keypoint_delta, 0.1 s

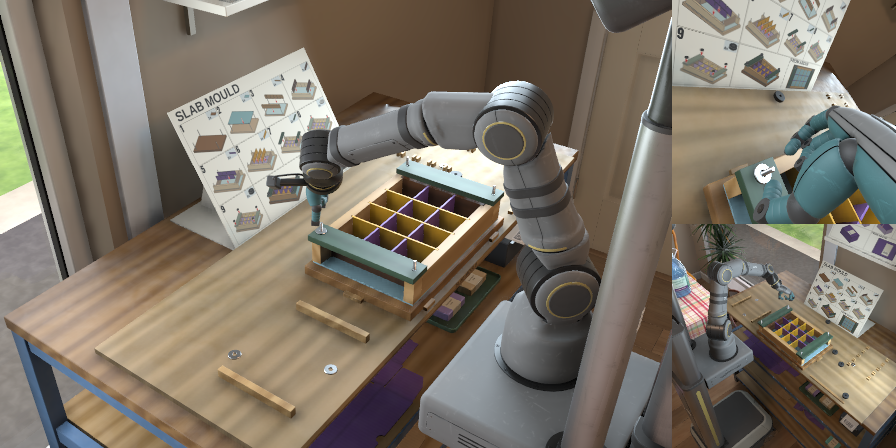R -38 737 1117, -4 100 1, 8 0 100, 18, tips 14 18 90, 14 60 91, 5 36 62. Base. Camera 879, 0 56 83, 100 1 0

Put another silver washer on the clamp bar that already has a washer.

R471515455506500495499500505t500500500i500500500m500500500 B500500500
